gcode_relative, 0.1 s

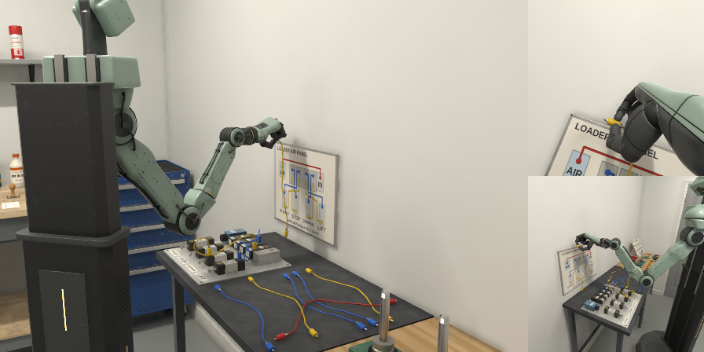R 745 -330 409, 76 -29 -59, 40 -51 76, 0, tips 23 41 128, 25 67 131, 8 54 75, -14 52 68. Base. Camera -1187 -768 651, 95 24 -19, 25 -97 0

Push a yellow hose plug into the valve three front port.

G91 G1 X12.9 Y12.9 Z-0.4
